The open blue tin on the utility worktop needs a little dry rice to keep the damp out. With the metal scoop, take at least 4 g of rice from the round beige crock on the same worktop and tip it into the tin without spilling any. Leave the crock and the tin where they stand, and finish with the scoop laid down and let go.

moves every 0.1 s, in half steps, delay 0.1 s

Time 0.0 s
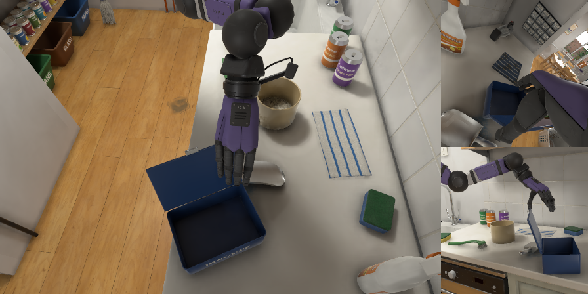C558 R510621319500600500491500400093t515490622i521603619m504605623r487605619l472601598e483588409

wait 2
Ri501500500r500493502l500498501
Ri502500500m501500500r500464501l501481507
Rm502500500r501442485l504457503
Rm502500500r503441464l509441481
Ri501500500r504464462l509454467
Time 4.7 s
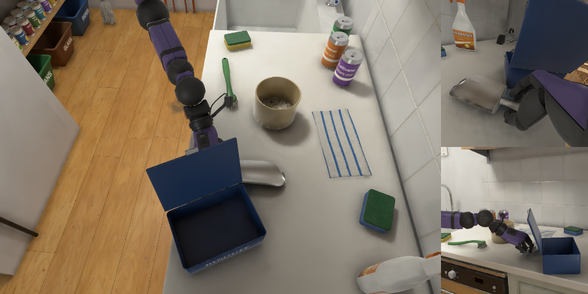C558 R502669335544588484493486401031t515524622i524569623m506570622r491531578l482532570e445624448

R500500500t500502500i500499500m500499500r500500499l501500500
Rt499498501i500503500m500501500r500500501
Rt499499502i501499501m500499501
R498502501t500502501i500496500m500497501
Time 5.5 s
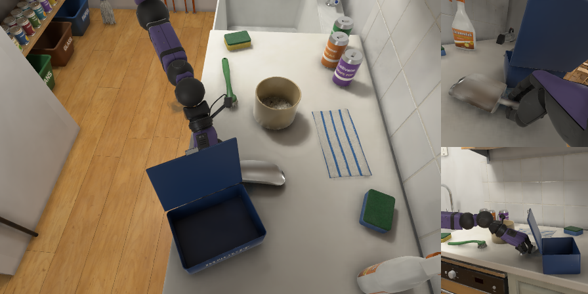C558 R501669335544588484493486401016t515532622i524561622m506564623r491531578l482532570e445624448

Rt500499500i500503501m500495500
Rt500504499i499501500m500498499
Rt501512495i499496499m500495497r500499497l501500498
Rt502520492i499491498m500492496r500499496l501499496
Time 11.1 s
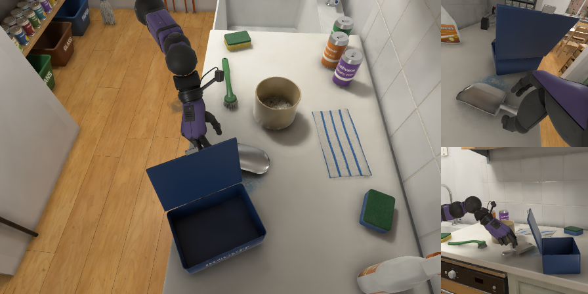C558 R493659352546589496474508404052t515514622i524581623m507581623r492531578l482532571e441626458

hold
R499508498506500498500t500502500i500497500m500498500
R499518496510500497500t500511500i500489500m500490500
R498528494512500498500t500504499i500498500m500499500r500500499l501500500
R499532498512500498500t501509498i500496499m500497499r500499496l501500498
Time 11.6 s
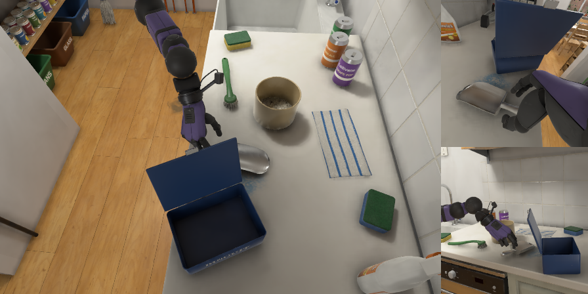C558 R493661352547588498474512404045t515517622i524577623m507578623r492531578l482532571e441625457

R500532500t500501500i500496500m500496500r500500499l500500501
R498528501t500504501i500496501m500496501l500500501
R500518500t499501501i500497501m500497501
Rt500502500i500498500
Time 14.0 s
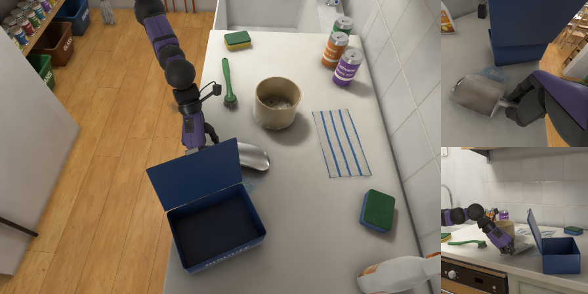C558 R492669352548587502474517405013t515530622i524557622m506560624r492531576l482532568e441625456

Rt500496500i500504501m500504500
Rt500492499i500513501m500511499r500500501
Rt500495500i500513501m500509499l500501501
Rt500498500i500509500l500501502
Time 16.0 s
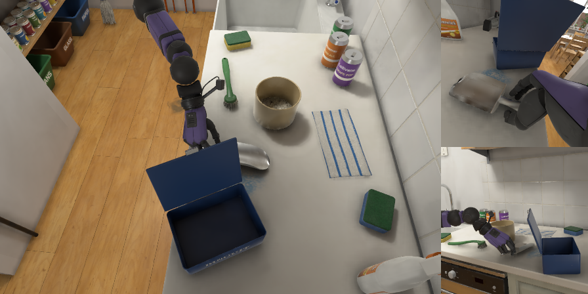C558 R493669353544589488477498403032t515524622i524571623m506571623r491531578l481532571e438626463

hold
R500500500496500501500
R500500500
hold
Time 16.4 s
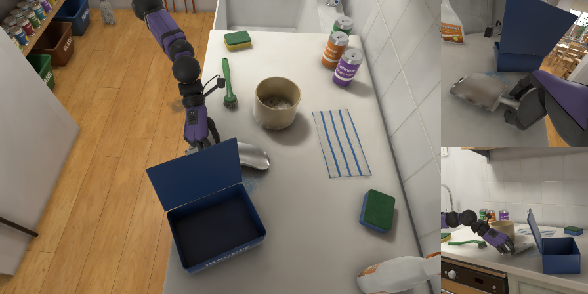C558 R493669354542589481478490403032t515524622i524571623m506571623r491531578l481532571e437626465

hold
hold
R500500500498502501500t500505500i500495500m500495500
R498500501496502499500
Rt500505500i500494500m500495500
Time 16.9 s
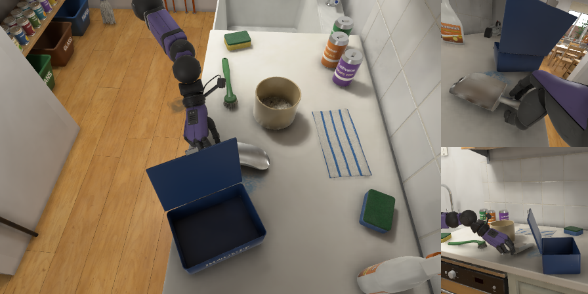C558 R493669354542589480477489403030t515525622i524570623m506570623r491531578l481532571e437626465

R498502501t500504500i500495500m500495500
R502500499t500504500i500494499m500495500
Rt500504500i500494499m500495500
Rt500505500m500495500
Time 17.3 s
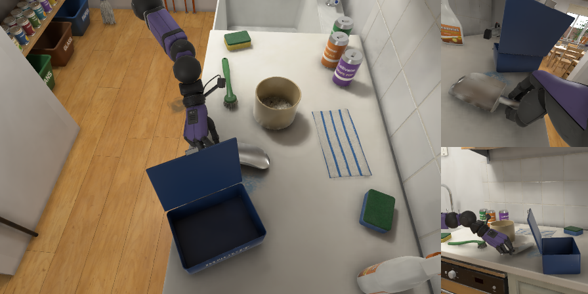C558 R493670354542588479477488403017t515531622i524562623m506563623r491531578l481532571e437626466

Rt500500499i500502500m500495500
Rt500502499i499500500m500499500
Rt501510497i499496499m500496498r500500498l501500499
Rt502518494i499491498m500493496r501499496l502499496
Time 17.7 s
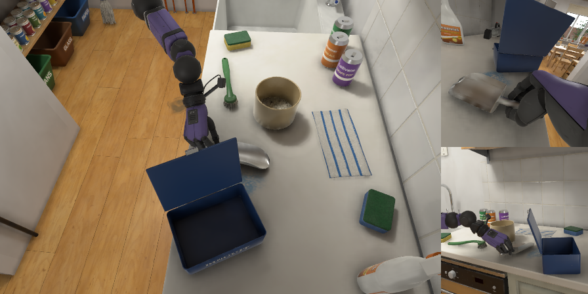C558 R493670354542588479477488403014t515531622i524562623m506560624r491531578l481532571e437626466

Rt502521491i499489497m499490494
R500496500t502520492r500499496l502499496
R500482500499500496500i498489497m499489495r500499496l502500496
R500466500498500492500r500499496l501499496
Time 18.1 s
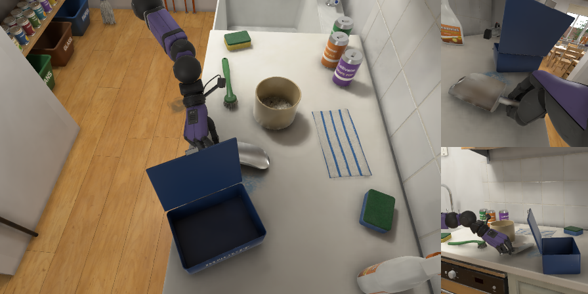C558 R493669354542588479477488403010t516535621i524560622m506560622r492530575l483531566e437626466

R498452501496500489500t502520492r500499496l501499496
R498442501498498486500r500499496l501499496
R498434501498498488500r500499496
R497432499498498488500m500491496r500499496l500500498
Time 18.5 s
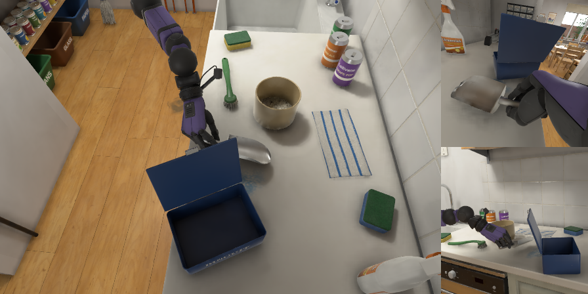C558 R493660354548585478476488404010t515534622i524559622m506559622r492529570l484530561e436626468

R500440500496498489500r500499496
R498456501498498492500
R500476500499500496500r500500497l500501499
hold
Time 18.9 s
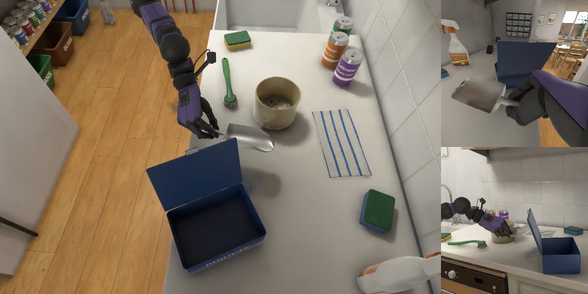C558 R493648354554581477477488403010t515534622i524559622m507559622r492528566l483530558e435626469

hold
R510488499497498503500r500501498
R522474497495494510500
R536456495493490517500
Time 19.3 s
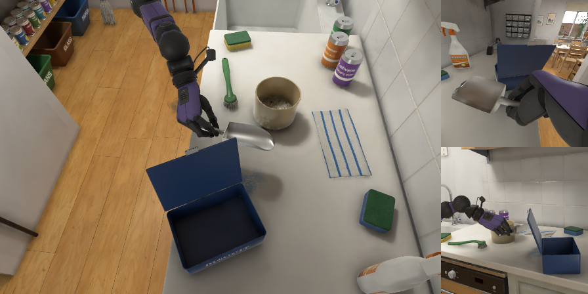C558 R493647354554581476477487404010t515534622i524559622m507559622r492528565l483531557e436626468

R542446495492488521500
R550436492490484526500
R552432491490482526500
R553430487490480526500
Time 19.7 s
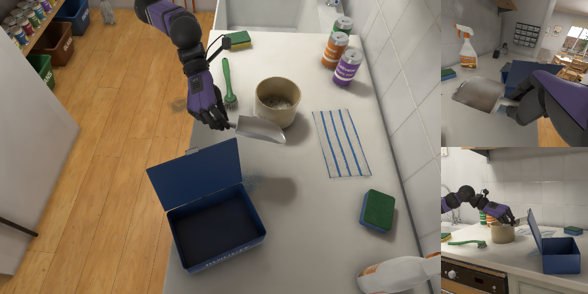C558 R501636353543587476488479403010t515534622i524559622m507559622r492529564l483531557e441626460

R550434486490478526500
R547436476492476528500
R541442470494478527500
R536450463494480525500
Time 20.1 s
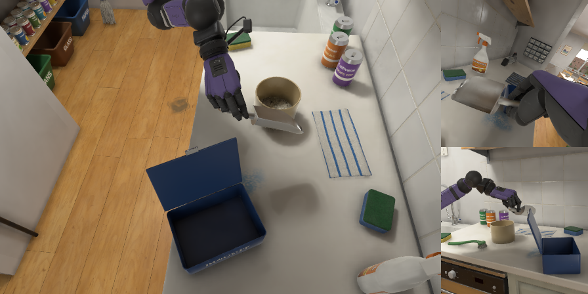C558 R511623349530592475508472404010t515534622i524559622m507559622r492529564l483531557e455622447

R528462463495482523500t504522491
R520472466497486518500
R515478474500490513500
R506490487500494506500
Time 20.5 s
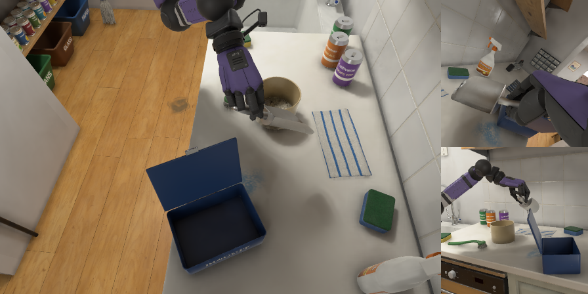C558 R517614342518595475524471407010t515534622i524559622m507559622r492529564l483531557e467615436

R501496496
hold
hold
B499500500
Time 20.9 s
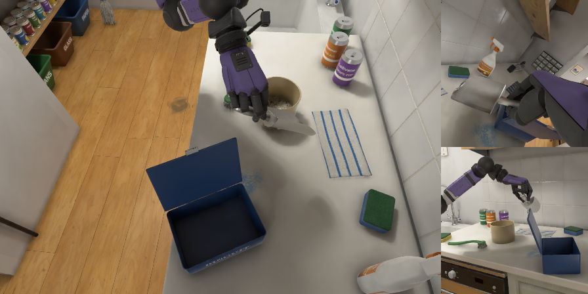C558 R517612340516596475528472408010t515534622i524559622m507559622r492529564l483531557e469613433

B493500500
B482500500
B468500500
B456500500
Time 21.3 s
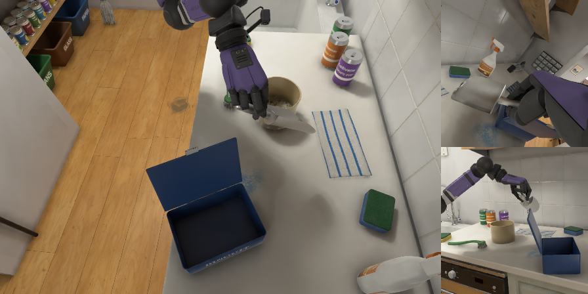C558 R518612343516596475528472408010t515534622i524559622m507559622r492529564l483531557e469613436

B446500500
B439499500
B435499500
B433500500
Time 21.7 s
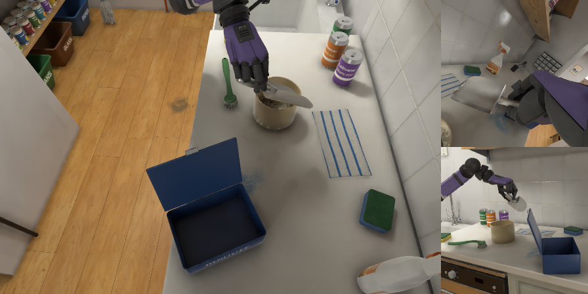C558 R520612364516596475528472408010t515534622i524559622m507559622r492529564l483531557e471613457

B435500499
B440500499
B448500500
B458499500
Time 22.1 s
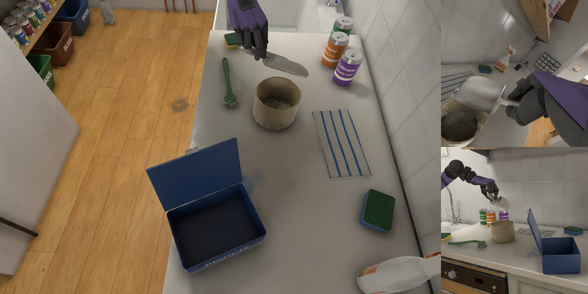C558 R522613391516596475527472408010t515534622i524559622m507559622r492529564l483531557e473613484

B470499500
B483500500
hold
hold
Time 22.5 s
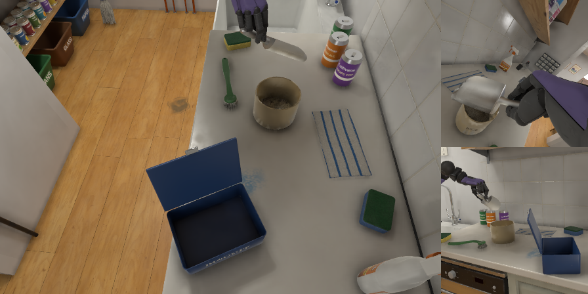C558 R523613405516596475527472408010t515534622i524559622m507559622r492529564l483531557e475613498

hold
hold
hold
R504494486499496504500
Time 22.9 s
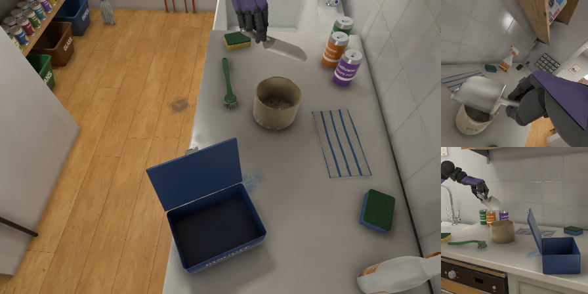C558 R523613405516596475527472408010t515534622i524559622m507559622r492529564l483531557e475613498

R508488472500492513500
R511480456500488519500
R512476448499484523500
R512472441500482527500
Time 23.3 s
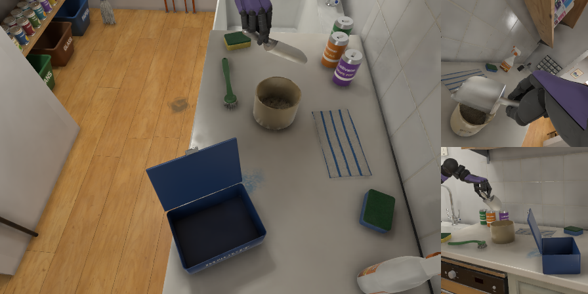C558 R524611400510597476534474410010t515534622i524559622m507559622r492529564l483531557e478609492

R514468439499482530500
R513466443499482530500
R510468448500480532500
R510468455500480532500
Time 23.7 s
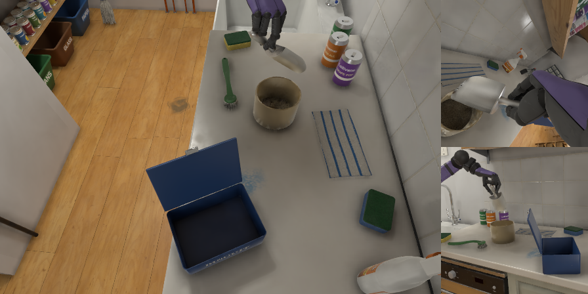C558 R526605388492597476550483415010t515534622i524559622m507559622r492529564l483531557e486597480

R510470461497482530500
R512476471497482528500
R514486479495482529500
R520508489491482524500
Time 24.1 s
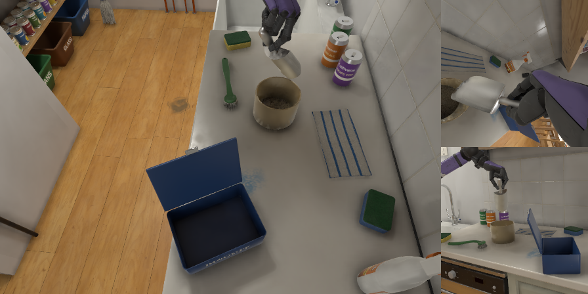C558 R527599379475593473564495423010t515534622i524559622m507559622r492529564l483531557e493584472

R523528501489482516500
R520534508489484510500
R515526506492488507500
R509514501
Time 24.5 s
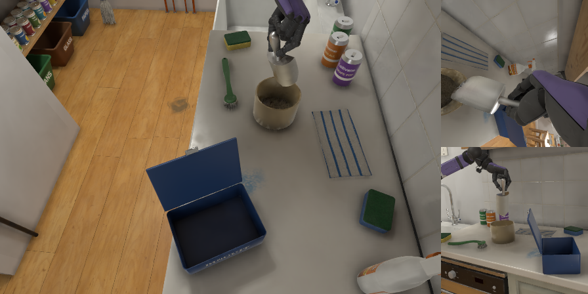C558 R531602378466587463573500432010t515534622i524559622m507559622r492529564l483531557e493586475

R504504501498498501500
hold
Rt504522490m499492497
R500502500
